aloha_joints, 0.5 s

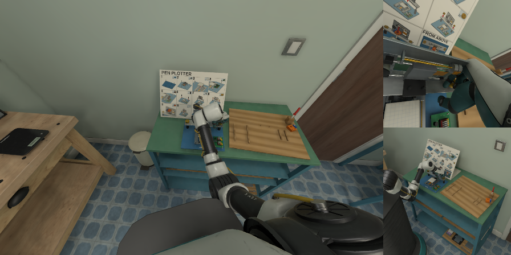R joints 26 -2 86 -31 -84 44, 544 -302 72, -1 -6 -100, 66 -75 4, 11, tips 15 24 124, 18 56 122, 6 43 74, -10 41 64, -21 39 59. Torso joints 358. Base. Head -15 48. Camera 80 -19 655, 62 -17 -76, -26 -97 1
[0.451, -0.028, 1.500, -0.549, -1.467, 0.769, 0.11, 0.015, 0.024, 0.124, 0.018, 0.056, 0.122, 0.006, 0.043, 0.074, -0.010, 0.041, 0.064, -0.021, 0.039, 0.059, 0.358, 0.000, 0.000, 0.000, -0.260, 0.837]

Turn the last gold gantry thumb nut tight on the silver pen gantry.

[0.456, -0.027, 1.479, -0.577, -1.467, 0.759, 0.25, 0.015, 0.024, 0.124, 0.014, 0.076, 0.125, 0.006, 0.043, 0.073, -0.010, 0.040, 0.066, -0.022, 0.040, 0.059, 0.358, 0.000, -0.001, -0.002, -0.260, 0.837]
